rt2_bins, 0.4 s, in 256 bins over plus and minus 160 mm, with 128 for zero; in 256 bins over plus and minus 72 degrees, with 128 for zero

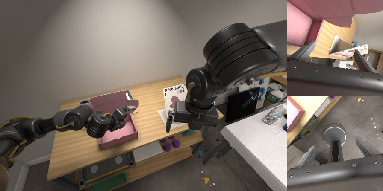R 374 -97 382, 0 0 -100, 0 -100 0, 110. L 520 163 225, 74 -31 -60, 42 -49 76, 110. Base. Camera 133 13 753, 73 11 -68, 16 -99 0

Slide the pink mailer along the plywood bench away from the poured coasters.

0 128 128 128 128 128 128 0 118 171 112 162 122 132 0 128 128 128
